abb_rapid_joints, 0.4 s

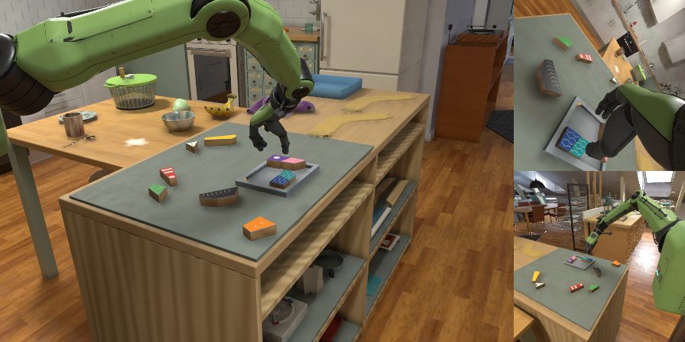R joints -43 118 80 41 51, 510 -462 131, 33 -14 -93, 33 95 -2, 54, tips 15 13 125, 24 81 125, 6 82 125, -10 40 66. Torso joints 663. Base. Camera -466 -761 516, 86 30 -40, 32 -95 -3
MoveAbsJ [-43.0,117.8,80.3,40.9,51.2], vmax, fine, tool0;
g_MoveTo 53.8;
Set_thumb [15.0,12.8,124.5];
Set_index [23.9,81.4,125.4];
Set_middle [6.2,81.8,125.4];
Set_ring [-10.2,40.0,65.6];
Set_torso [663.4];
Set_base [0.0,0.0,0.0];

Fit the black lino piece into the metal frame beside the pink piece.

MoveAbsJ [-45.1,115.7,88.8,40.2,72.4], vmax, fine, tool0;
g_MoveTo 53.7;
Set_middle [6.2,81.1,125.7];
Set_ring [-10.2,40.0,66.6];
